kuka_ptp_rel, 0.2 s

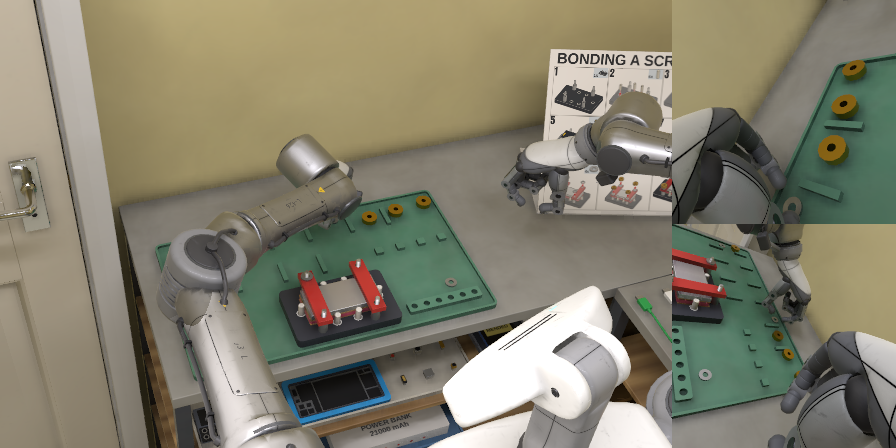R joints 95 89 -91 117 106 -43 -2, 611 -326 997, 0 0 -100, 71 71 0, 11, tips 16 31 122, 18 70 124, 7 47 80, -11 43 71. L joints 89 25 -90 67 80 -39 29, 809 -55 871, 2 -1 -100, -77 64 -2, 11, tips 17 -31 122, 18 -71 124, 7 -47 80, -11 -43 71. Torso joints 628. Base. Camera -352 407 2049, 67 -27 -69, -33 -94 5

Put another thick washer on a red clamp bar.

R: PTP_REL {A1 0.01, A2 0.04, A3 0.00, A4 0.05, A5 -0.01, A6 0.01, A7 0.01}
R: GRIP(11.1)
L: PTP_REL {A1 -0.81, A2 -0.35, A3 -0.24, A4 -0.13, A5 -1.04, A6 0.59, A7 0.54}
L: GRIP(9.7)
L: SET_thumb({thumb_x -0.2, thumb_y -1.1, thumb_z 0.0})
L: SET_index({index_x 0.2, index_y 2.6, index_z -0.8})
